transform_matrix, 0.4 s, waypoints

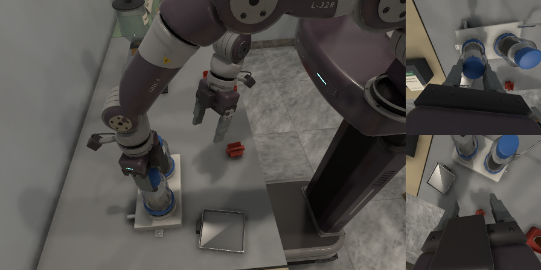R 406 62 220, 28 20 -94, 59 -81 0, 74. L 558 173 187, 0 0 -100, -30 -95 0, 46. Base. Camera 431 506 709, -1 -65 -76, -100 8 -5
right matrix: 0.761 0.587 0.277 0.406 0.550 -0.810 0.203 0.062 0.343 -0.003 -0.939 0.220; gripper: 0.074
left matrix: 0.953 -0.304 0.002 0.558 -0.304 -0.953 0.000 0.173 0.002 -0.001 -1.000 0.187; gripper: 0.046
base: 0.000 0.000 0.000

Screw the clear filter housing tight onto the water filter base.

right matrix: 0.761 0.586 0.277 0.406 0.550 -0.810 0.204 0.061 0.344 -0.003 -0.939 0.220
left matrix: 0.953 -0.304 0.002 0.558 -0.304 -0.953 0.000 0.172 0.001 -0.001 -1.000 0.181; gripper: 0.036
